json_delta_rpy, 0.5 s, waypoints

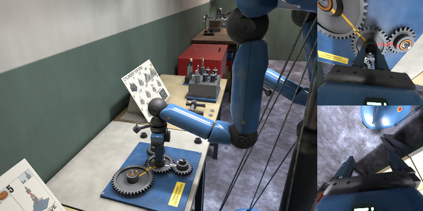R 250 -215 108, 0 0 -100, 0 100 0, 94. L 331 348 73, 0 0 -100, 64 -77 0, 29. Base. Camera -303 866 697, 70 -57 -43, -65 -76 -4

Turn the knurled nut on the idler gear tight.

{"right": {"position": {"x": 1.4, "y": 0.8, "z": 0.0}, "rotation": {"roll": -0.1, "pitch": 0.1, "yaw": 0.0}}, "left": {"position": {"x": 0.9, "y": -0.4, "z": 0.7}, "rotation": {"roll": 0.0, "pitch": 0.0, "yaw": -0.7}, "grip": 0.46}, "base": {"forward": 0.0, "left": 0.1, "turn_left": 0.0}}
